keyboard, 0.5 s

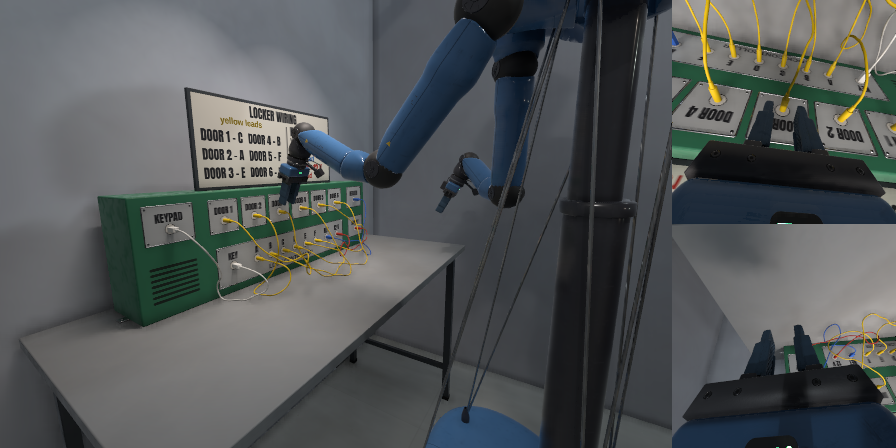R 445 169 1314, -42 88 22, -45 0 -89, 29. L -167 91 1037, -32 92 23, -58 0 -82, 30. Base. Camera 1157, 0 17 99, 100 2 0

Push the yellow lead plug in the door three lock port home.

L> a10 f20 w4
